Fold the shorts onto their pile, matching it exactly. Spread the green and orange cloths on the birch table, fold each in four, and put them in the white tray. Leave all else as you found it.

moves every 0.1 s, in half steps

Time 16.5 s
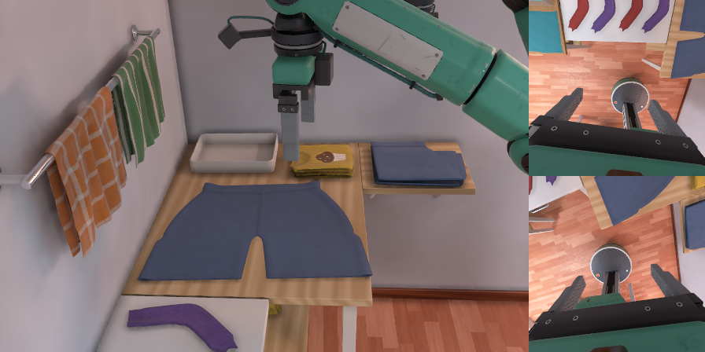C532 R578621539501600501525499597110e653589588 L513601429500600500524500597110e591589401

R503498499 L504498499
hold
R501502496497502501500
R497506490493502502500
R494510487489504502500
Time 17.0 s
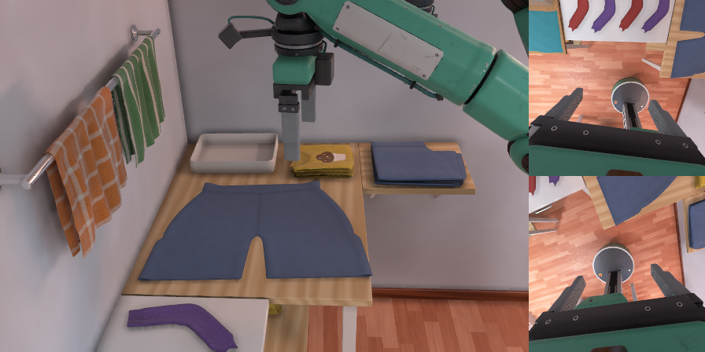C532 R577621538500600497526503597110e652590588 L513601429500600500524500597110e592589401

R490512479484506503500
R489514472480510503500
R486518467475512504500e483524524
R486518463469516504500e478532530
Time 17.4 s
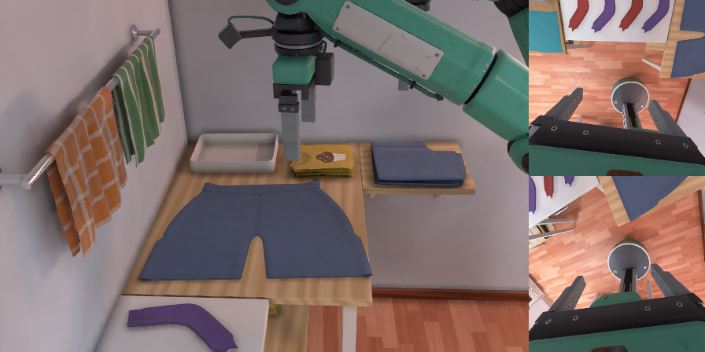C532 R574625532497598482533518593110e650593592 L513601429500600500524500597110e591589401

R483516458465518502500e479536533
R483514453460522500500e479536533
R482508449455524496500e481542536
R483500447449528494500e482546538
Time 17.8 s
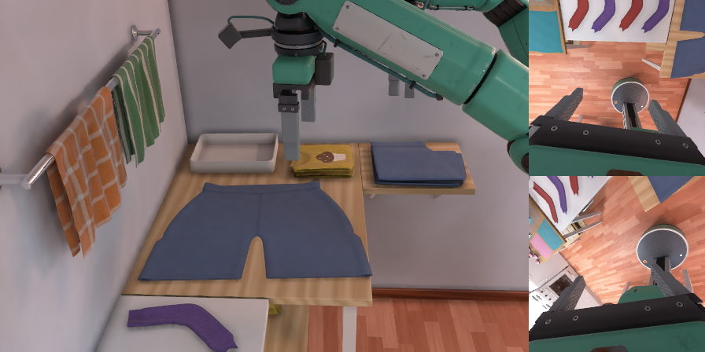C532 R569628522493589454548543577110e647600599 L513601429500600500524500597110e592589401

R482494449446532491500e483552541
R481484453442536485500e484556543
R481476459435538479500e485562546
R480466467432540475500e489566547
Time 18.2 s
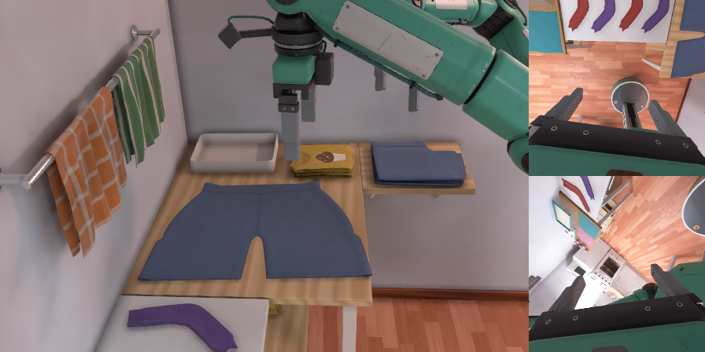C532 R565625512486563424570561537110e644611607 L513601430500600500524500597110e592589401

R476458478428542470500e494570547
R473450492424542464500e499572544
R471446511422542457500e503576544
R466444530418542451500e510578544
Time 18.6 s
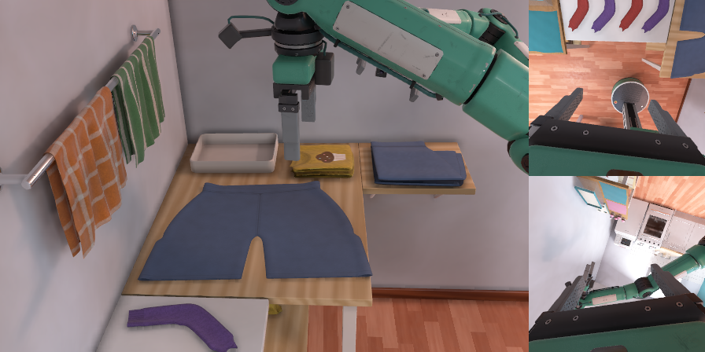C532 R558615512470522407589543482110e645626617 L513601430500600500524500597110e592589400

R462446552415544448500e515580542
R458454574412542444500e522580540 L503500499
R458464593408540443500e527580537
R458478610406538442500e531576532
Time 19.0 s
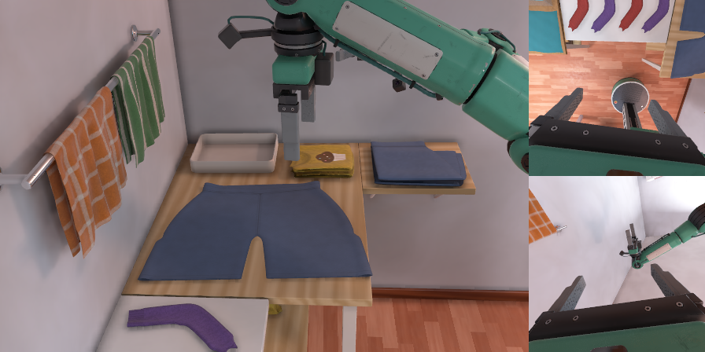C532 R549606528443482420582480447110e650641625 L513601430500600500524500597110e592589400

R462496629404538442500e540578531
R468516641404536442500e544574526
R475536651403538445500e548566522
R486554655401540449500e555562520
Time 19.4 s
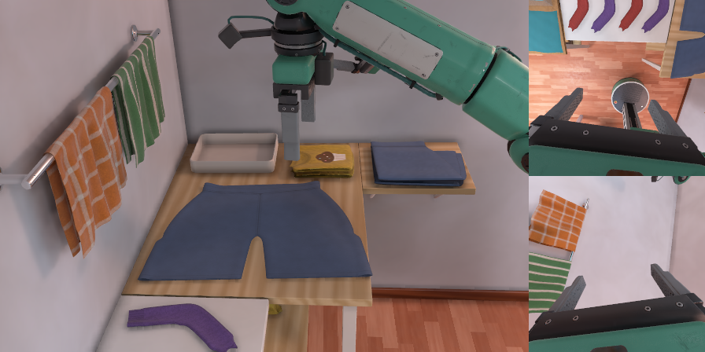C532 R542611558415468459547419466110e660656631 L513601430500600500524500597110e592589400

R501572656403540452500e558552515
R516590655404542454500e562548512
R533602650404546459500e561540507
R544608648405552463500e557530506
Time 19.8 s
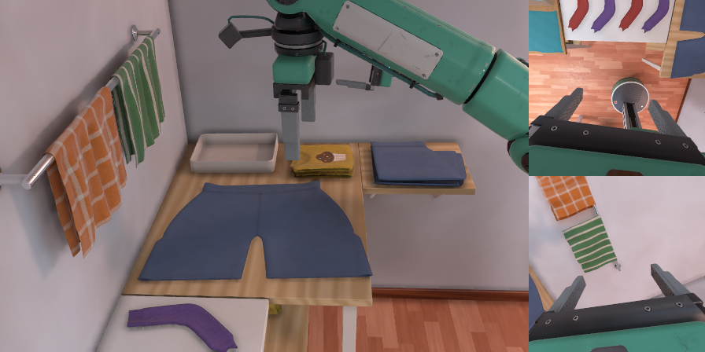C532 R546631592401487507514404524110e674666634 L513601430500600500524500597110e591589400

R551608646400556466500e548520503
R551604642390558469500e533512503
R548596626389556472500e512508502
R545582599393554474500e497506501
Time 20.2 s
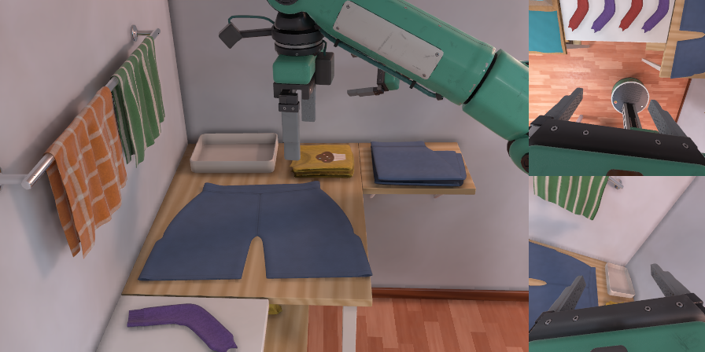C532 R556653620413529540518444581110e683669634 L513601430500600500524500597110e591589401

R547572570400550476500e491506501
R551564546406546477500e489508500 Le495500502
R560558528411546474500e491506501
R569556515414546473500e496504499
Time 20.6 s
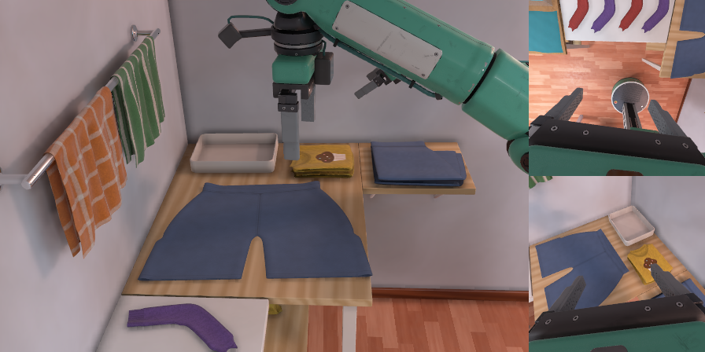C532 R568667630436569532544500590110e683670634 L513601430500600500524500597110e591589401

R578556509421550471500e507506498
R586558510430554470500e518506496
R589556513444556471500e529502496
R588552515457556472500e534500495
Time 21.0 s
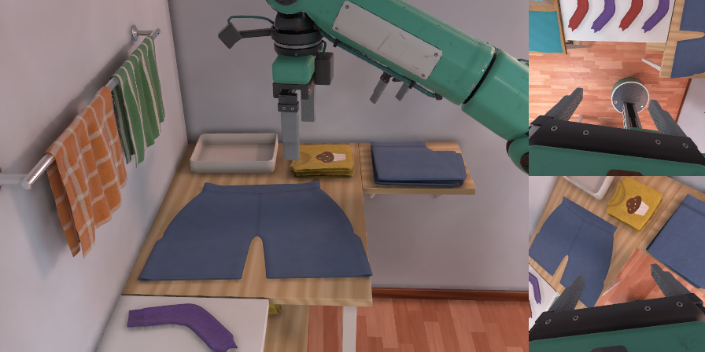C532 R586679633461591514578524558110e688671634 L513601430500600500524500597110e591589401

R584546514467554473500e534496495
R579538512475550476500e531494496
R571532509478546477500
R565524509482540479500
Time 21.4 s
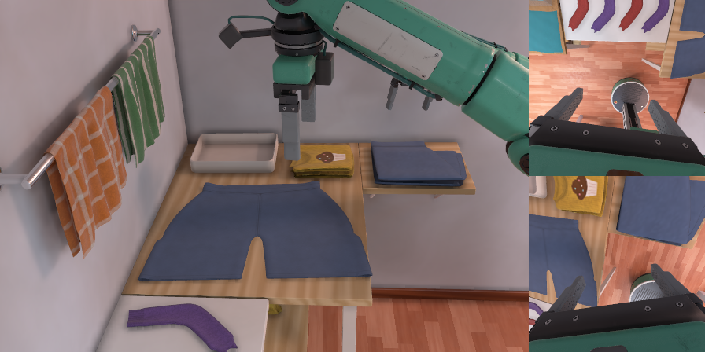C532 R601688636482598506596517522110e697669633 L513601430500600500524500597110e591589401

R559518507486536480500
R552512502490532481500
R545508499493528485500e511488498
R536506500494524487500e511490498
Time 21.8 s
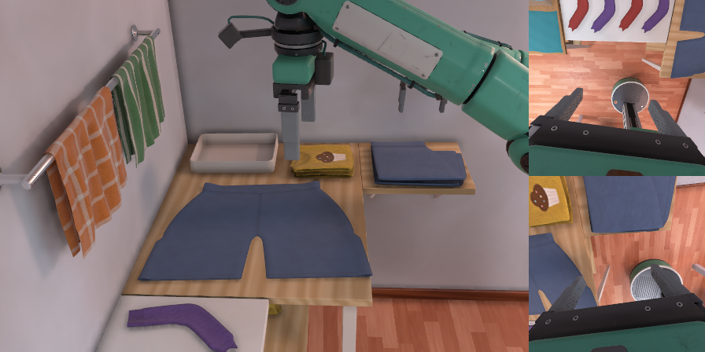C532 R612690637495600502600505499110e702667632 L513601430500600500524500597110e591589401

R528502499495518490500e507492498
R522502497497514490500e503498499
R516500497e501498498
R507498498501504498500e499500497
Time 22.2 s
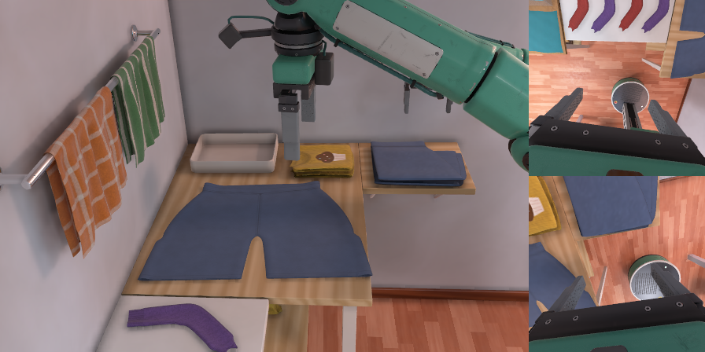C532 R616691637500600500600500491110e704665631 L513601430500600500524500597110e591588400

hold
hold
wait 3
R504496495
R504494495
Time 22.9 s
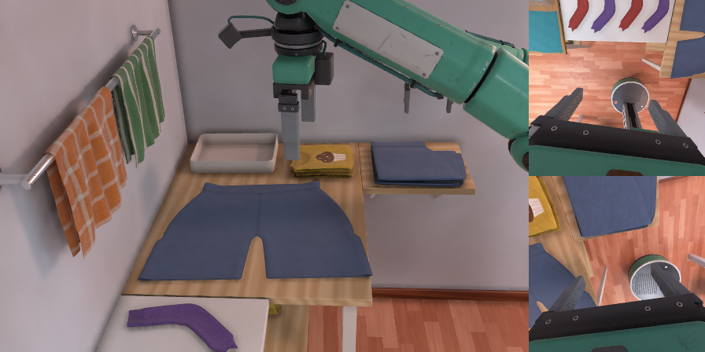C532 R616691637500600500599500490110e704665631 L513601430500600500524500597110e591588400

hold
hold
R501498496
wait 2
L500500500504500501500
L497504509510502502500
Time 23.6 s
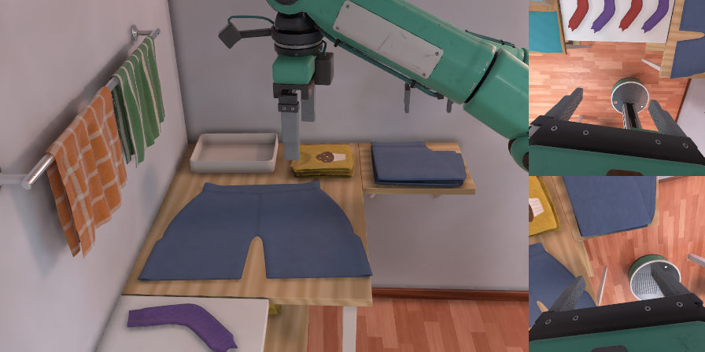C532 R616691637500600500599500490110e704665631 L513601430500600500524500597110e591588400

L491512520516502502500
L485522529521500501500
L481530542525494501500
L478538554532488499500
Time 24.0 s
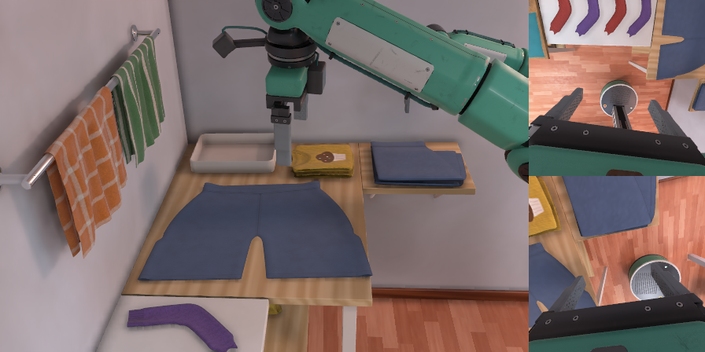C532 R616691637500600500599500490110e704665631 L509606437499599514523486596110e589590397

L479540565538484495500
L480538572546480491500
L483534581552476485500
L489524588557472478500
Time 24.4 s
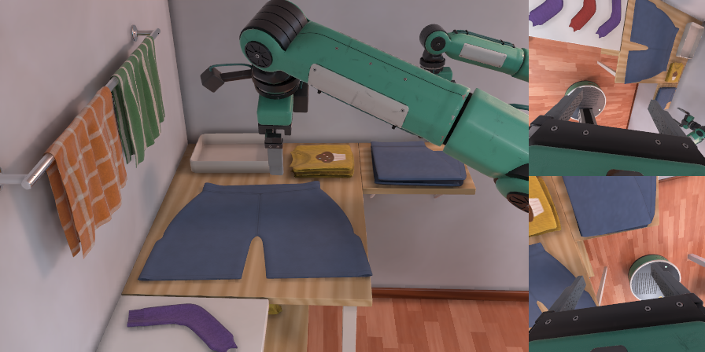C532 R616691637500600500599500490110e704665631 L505614453501590544508456589110e585596390

L495510590562468469500e467548456
L499494589567464461500e467554450
L503476580572462449500e470556449
L503460567571460439500e474558448
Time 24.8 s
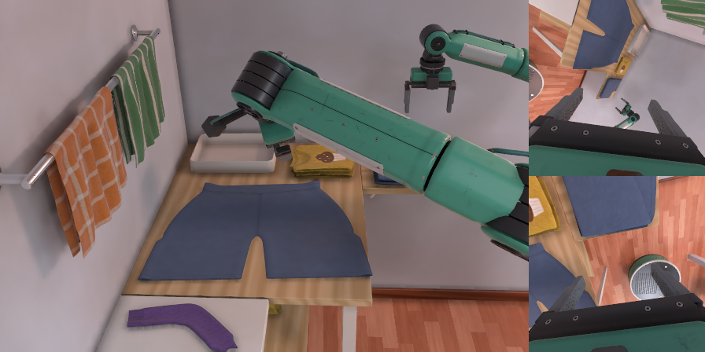C532 R616691637500600500599500490110e704665631 L504614472505559581471424558110e579606381

L501444549573460427500e476562444
L498432529573462416500e481566442
L492426505573464405500e484570439
L485426482574470397500e490572439
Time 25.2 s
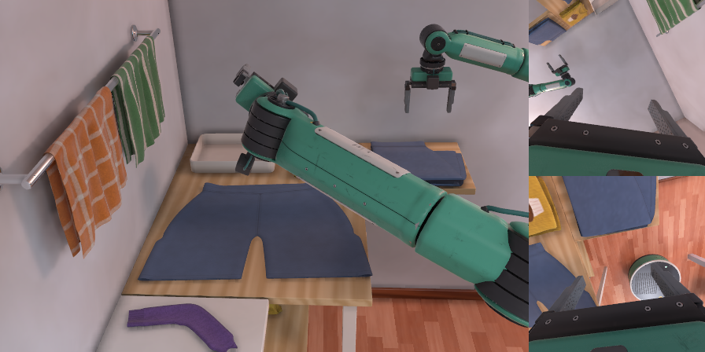C532 R616691637500600500599500490110e704665631 L502602480499509600419442504110e575618368

L479430458574474391500e495572438
L472442437571480387500e501572439
L471458421570486383500e507572439
L471480411571492381500e513572441
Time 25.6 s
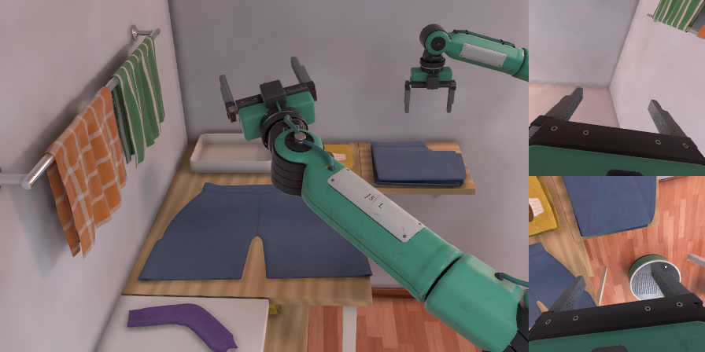C532 R616691637500600500599500490110e704665631 L496590469472470591406526479110e576632355

L477500406568494384500e519568443
L483520407565498385500
L494542413562500388500
L500574436553502394500e523554460
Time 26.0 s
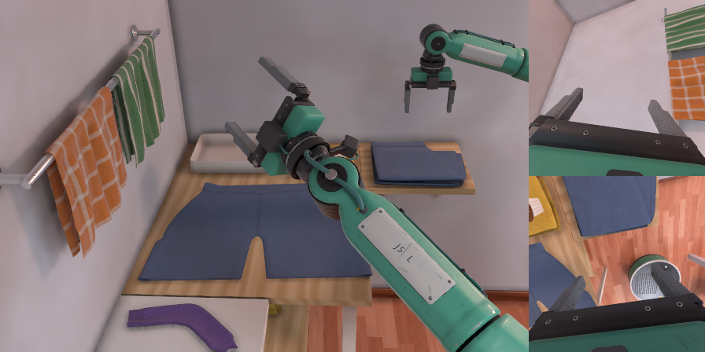C532 R616691636500600500599500490110e704665631 L492594450440467573460591508110e582646343

L506602460548504398500e523544466
L513614475544502401500e520536473
L525614479540498406500
L535612479538494414500
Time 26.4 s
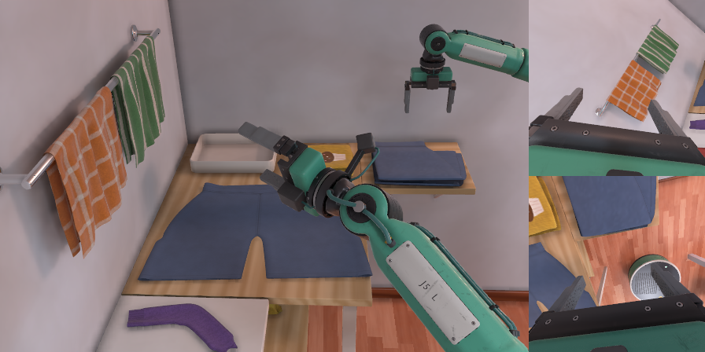C532 R616691636500600500599500490110e704665631 L495617443425494566529587540110e587655336

L544608480534492419500
L547604481530490424500e523528478
L549596482523488430500e519526482
L551590482519488435500e521518482
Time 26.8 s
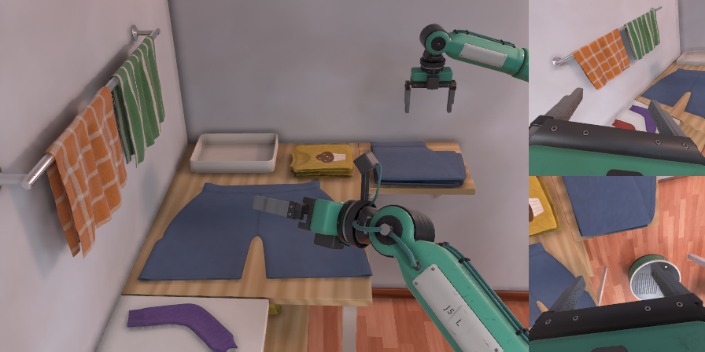C532 R616691636500600500599500490110e704665631 L505640439425522562564548560110e593661331

L553580483517486442500e517516487
L553570483514486450500
L549560484511488457500
L542550485507488464500
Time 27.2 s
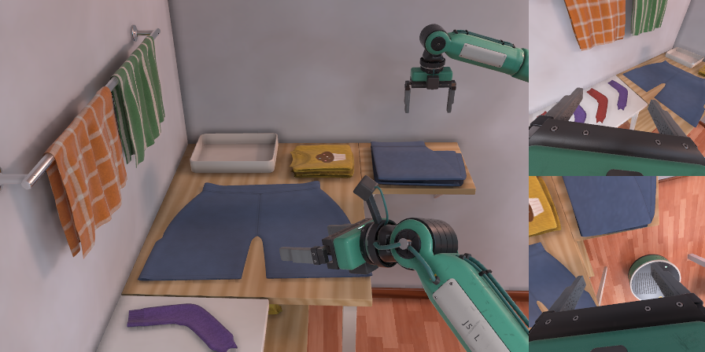C532 R616691636500600500599500490110e704665631 L515655436431542559569515571110e597663327

L536540488504490472500
L529530491504492478500
L520520492504494484500
L512510496
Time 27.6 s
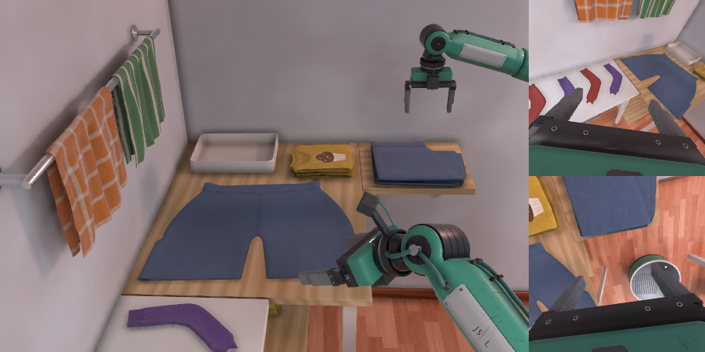C532 R616691636500600500599500490110e704665631 L521662434435552556566501576110e600664326

L505502498499500497500
hold
hold
L503498499
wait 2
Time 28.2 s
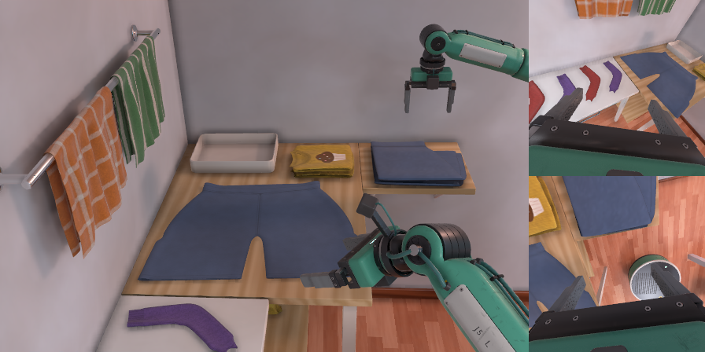C532 R616691636500600500599500490110e704665631 L522662434436553555566500576110e600664326

L503496497
L506496496
hold
hold
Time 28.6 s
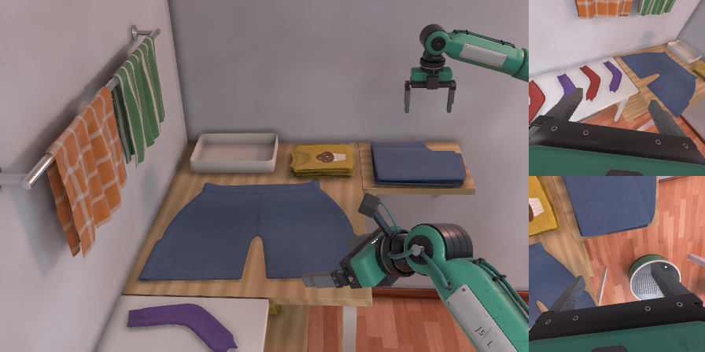C532 R616691636500600500599500490110e704665631 L522662434436553555566500576110e600664326

hold
R474510473500500500496 L496518499497500497496
R446522449500500500492 L490536498496502494492
R433528437 L484544498494504494500
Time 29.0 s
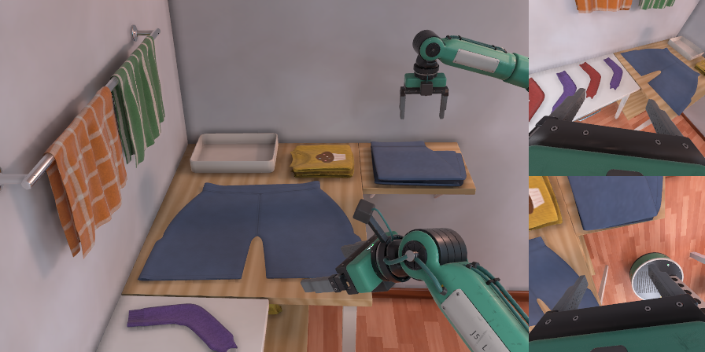C532 R608694630500600500599500490102e698668633 L521667434438556555566500575102e600665326

R434528436500500500496 L484544498494504494496
R438526435 L488540498494502494500
R438526437500500500496 L492540499494502494496
R438526437 L490542498494504494500
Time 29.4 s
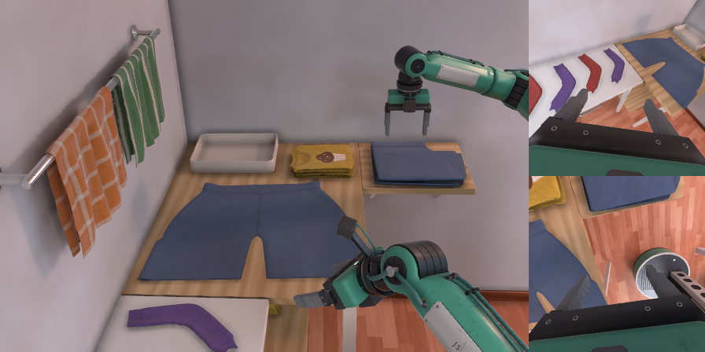C532 R595700617500600500599500490094e682676634 L518676434442561553568500573094e598666327

R436528436500500500496e417528495 L488544498492504493496
R436526436e424512494 L488544498492504493500
R435526438499500502496e427510490 L488540498493502495496
R436526436e426504488 L488540498493502495500
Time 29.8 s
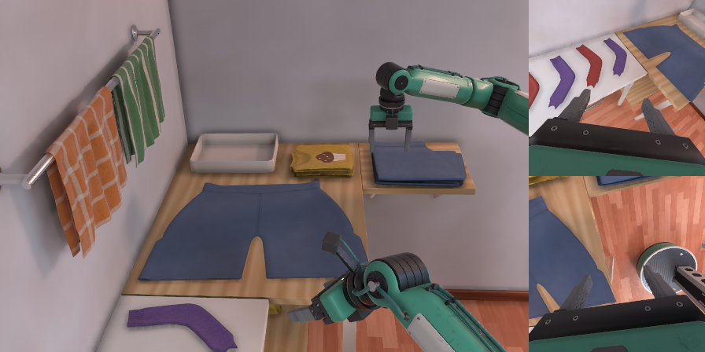C532 R581706603500600500599500490086e666680632 L515686433446567551570501572086e595667329

R436528436500500500496e424504485 L490544498494504494496
R437526439e422512480 L488542498494504494500
R435526438499500502497e422512476 L486540497494502494497
R436528436e426508475 L490542498492502493500
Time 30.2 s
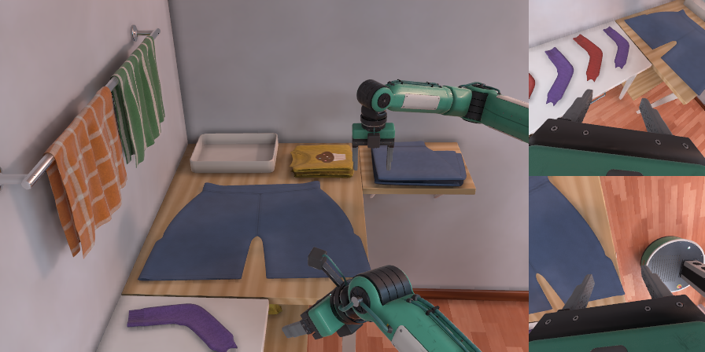C532 R567712590500600500599500489079e649682628 L512695433451572549571501570079e593669330

R438526437499500502496 L489542500492504493496
R438526437 L487540500494504494500
R437526439500498500496 L488540498494502494496
R437528439 L490542498494502494500
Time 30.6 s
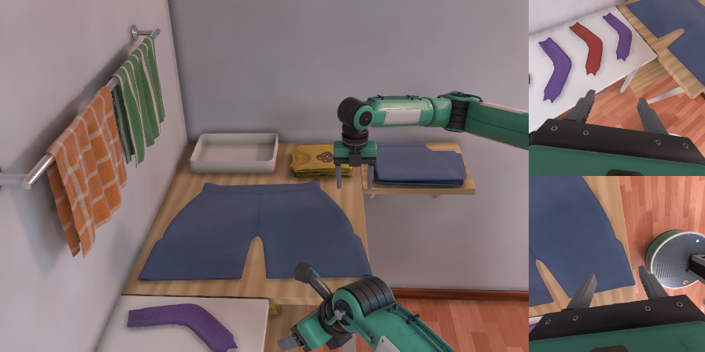C532 R553718577501600500600499490071e634685621 L509704433456577547573500568071e590671332

R438528437499500502496 L489542500493504495496
R438528437 L487542500493504495500
R437526439502500501496 L488540498494504494496
R437526439 L490540498492502493500
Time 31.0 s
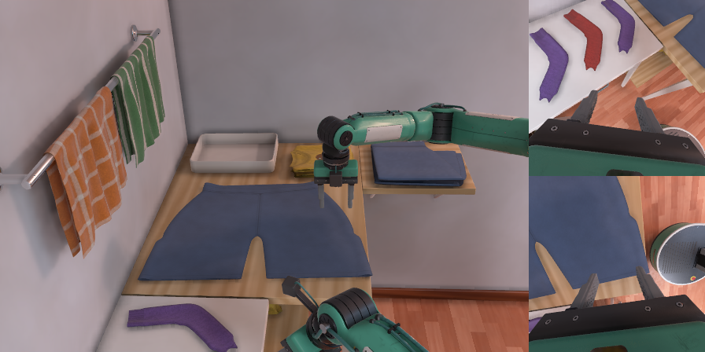C532 R539724564501600500599499490063e619688611 L506714433461581544575500566063e587673335

R435526438499500502496 L490542498492502493496
R437526439e439504440 L489540500494504494500
R437526439499500502496e438500435 L487538500494504494496
R437526439 L487540500493502495500
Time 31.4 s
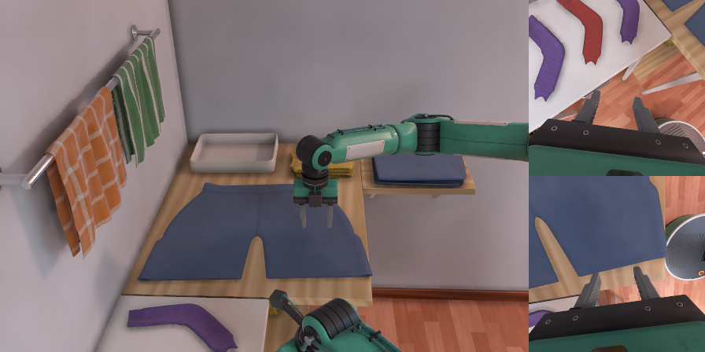C532 R525730551501600500599499490055e606690598 L503723432466585541577500564055e583675338

R442526443 L489538500493502495500
R464514464 L496524501495502496500
hold
hold
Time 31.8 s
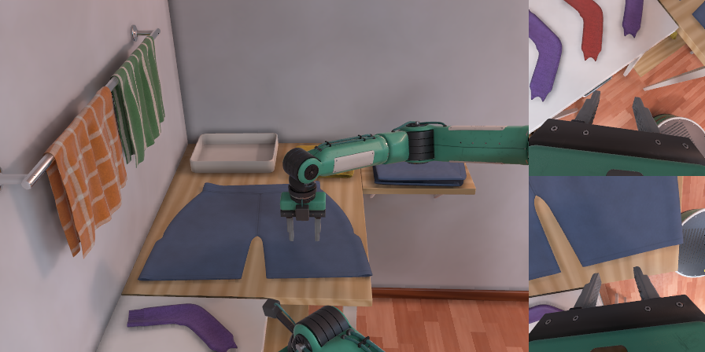C532 R518733544500600500599500490055e599690589 L502728432469587539578500563055e581676340

hold
hold
L500498500
R501500503 L499498502
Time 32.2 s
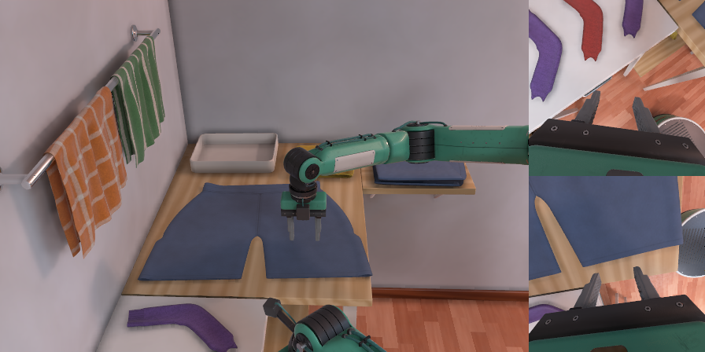C532 R518733544500600500599500490055e599690589 L502728432469587539577500563055e581676340

R501500504
R502500505 L501496503
hold
hold
hold
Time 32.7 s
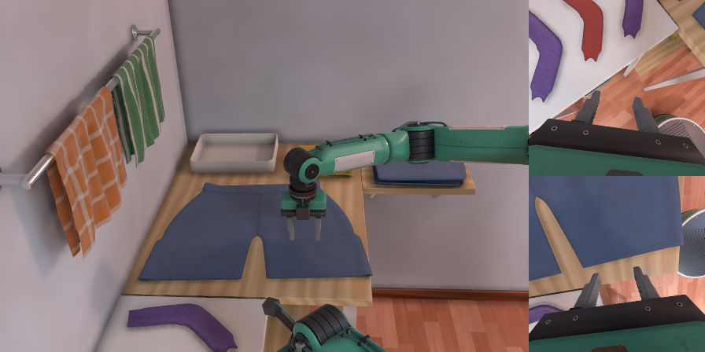C532 R518734545500600500599500490055e599691589 L501727432469587539577500563055e581676340

B501498500
B503492501
B506484503
B509475505
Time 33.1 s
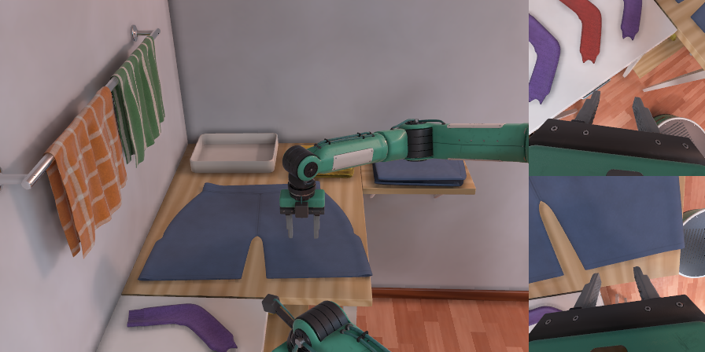C532 R517733548500600500600500491055e599691592 L501727436468586539577500564055e581676344

B513467507
B516459509
B519453510
B521447510
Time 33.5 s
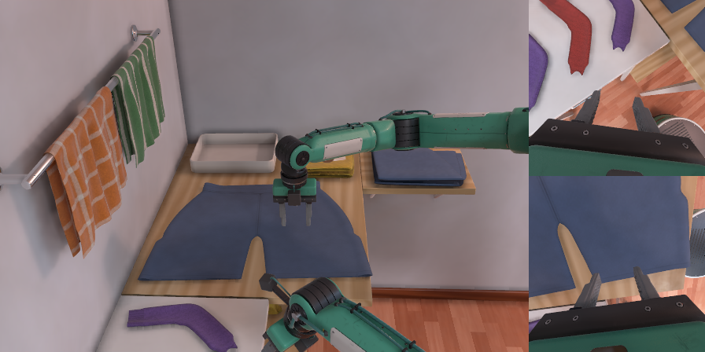C532 R513734563500600500600500493055e593691608 L499727451467587538575500566055e581676359

B523442511
B524438513
B525436513
B526434513
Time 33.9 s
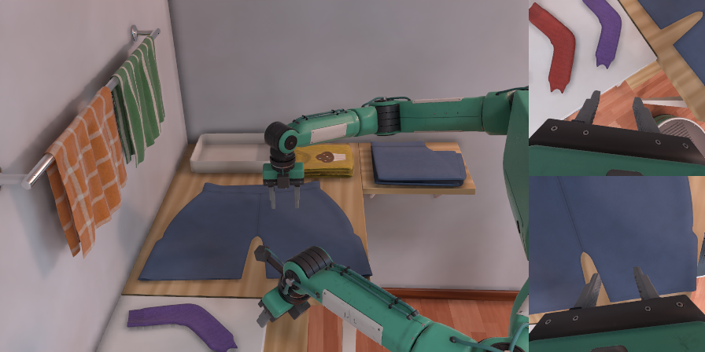C532 R506733585500600500600500497055e585691632 L497727472466587537573500568055e582676382

B527433513
B526434513
B525436512
B524439512
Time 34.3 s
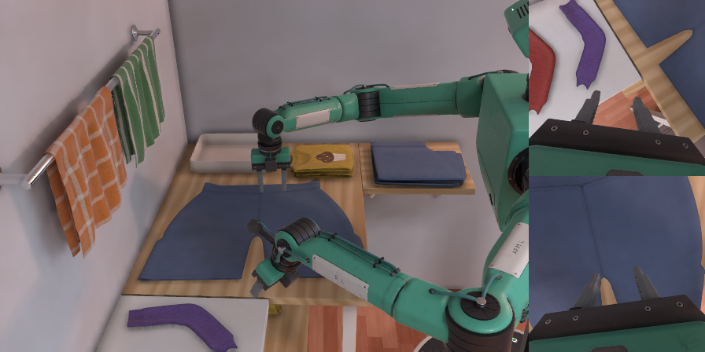C532 R497734608500600500600500500055e574691658 L492727495465587535570500571055e581676408

B523443512
B520449511
B517455509
B515462507
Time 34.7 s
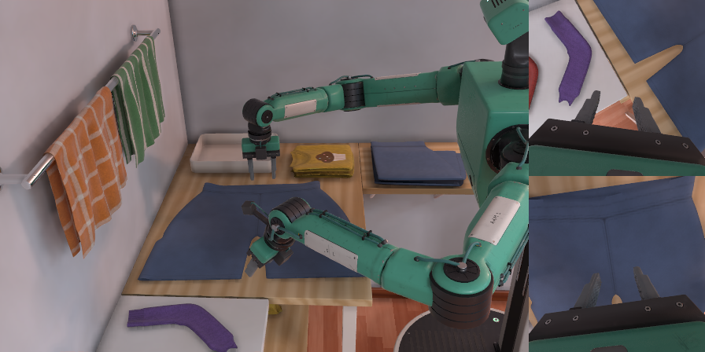C532 R490734625500600500600500503055e565691678 L489727511464587534568500573055e580676429

B512470506
B509478505
B505486503
hold
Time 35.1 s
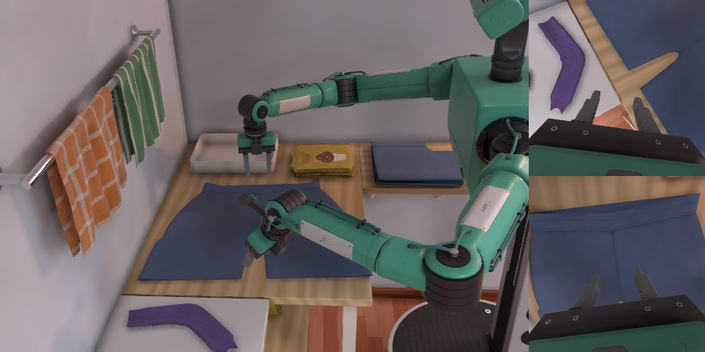C532 R487734632500600500600500505055e561691687 L487727518463587534567500574055e579676438

hold
hold
hold
hold
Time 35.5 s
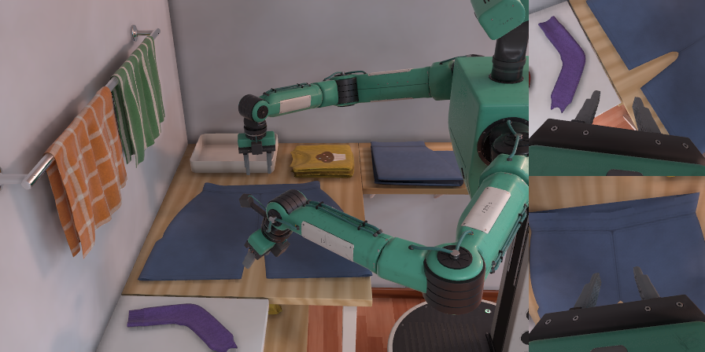C532 R487733631500600500600500505055e561691687 L487727517463587534567500574055e579676438

hold
hold
hold
B501500500
B507500500
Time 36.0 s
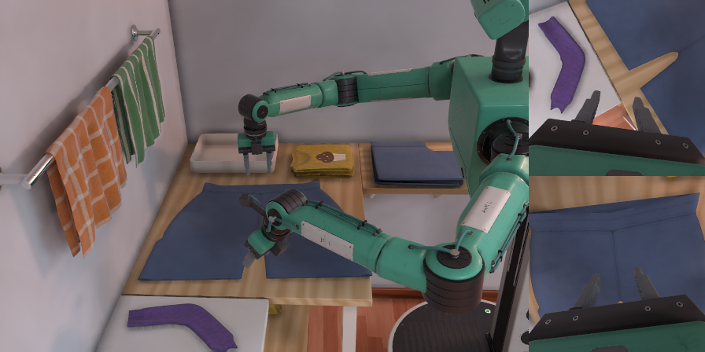C532 R487733631500600500600500505055e561691687 L487727517463587534567500574055e579676438

B518500500
B530500499
B540500499
B546500499
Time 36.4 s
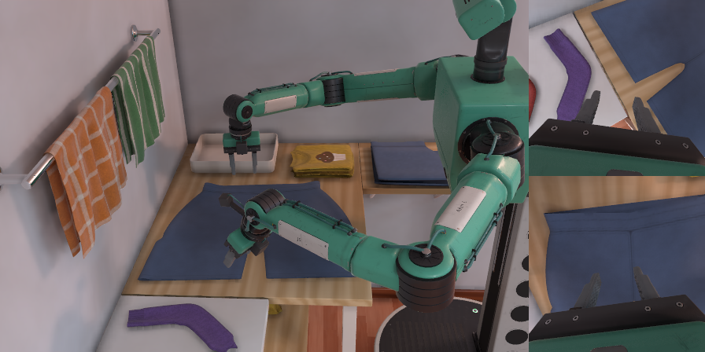C532 R473734633500600500600500505055e550691688 L473728519463587534567500574055e567677440

B549500499
B549500499
B545500500
B538500500
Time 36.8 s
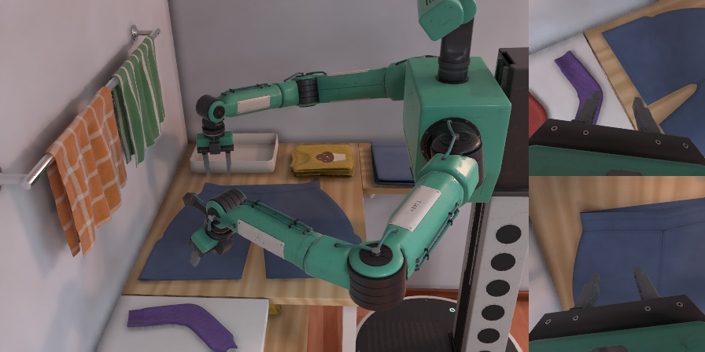C532 R454734635500600500600500504055e530691691 L453728521464587534568500574055e547676442

B528500499
B517500499
hold
hold
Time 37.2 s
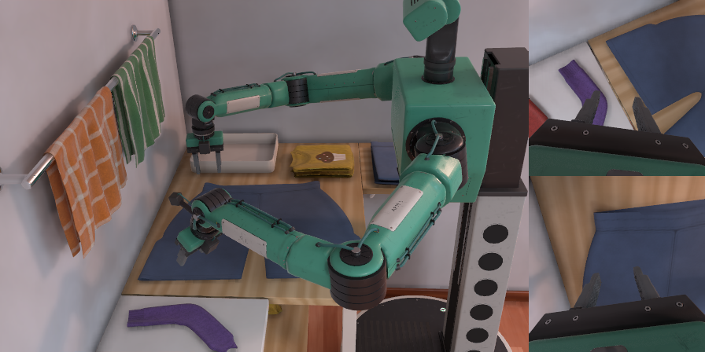C532 R448733636500600500600500504055e522691692 L447727522463587534568500574055e539676442

hold
hold
hold
R497512514500502500500 L479514518501502503500
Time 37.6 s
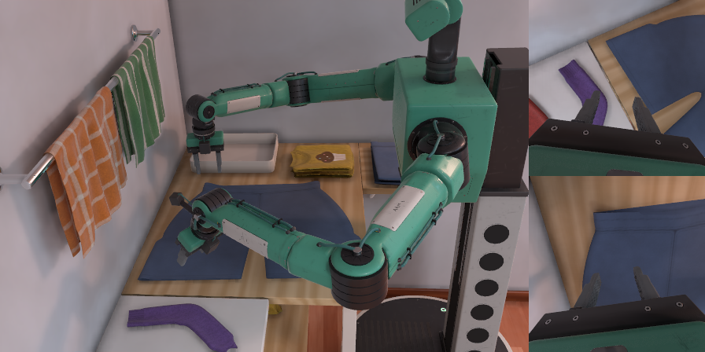C532 R448734636500600500600500504055e522691691 L447728522463586534568500574055e539676443

R497520525500504500500 L459528530504504506500
R497528533500506500500 L448538538506506506500
R495528532500506500503 L446538538506506506500
R495528530500506500500 L448536538506506506500
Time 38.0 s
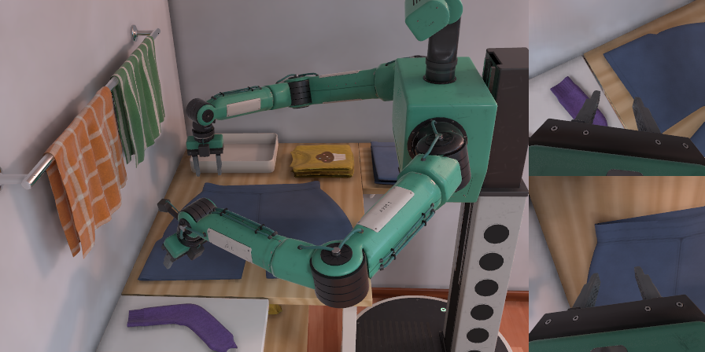C532 R446740642500600500600500500058e524693693 L436736530461583539571499570055e531681449

R495526530500506500500 L448534537506506506497
R495526530500506500500 L448536537506504506500
R495526532499506502500 L448536537506504506500e461522548
R494528530499506502500 L448536538504506506500e459526555
